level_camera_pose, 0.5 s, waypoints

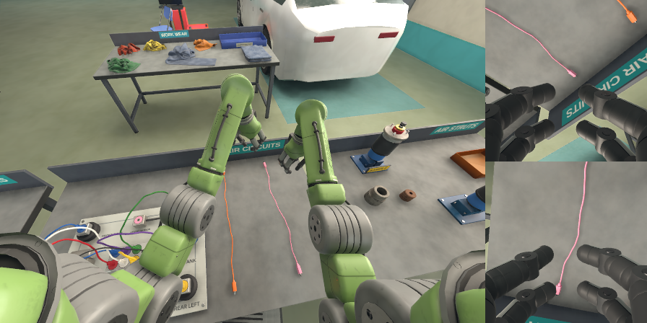R 191 562 426, -2 100 2, -90 -1 -43, 19, tips 19 -18 147, 18 17 147, -18 17 147, -18 -17 146. L 32 476 474, 19 95 24, -78 0 63, 19, tips 18 18 147, 18 -17 146, -18 -18 147, -18 18 147. Base. Camera 819, 0 78 63, 100 0 0
R548640357498600502410499457019t500500500i500500500m500500500r500500500 L508619368519595524422500563019t500500500i500500500m500500500r500500500 B500500500

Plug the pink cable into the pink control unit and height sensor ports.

R547640356498600502410499457019 Lt500500499m500499500 B521464500
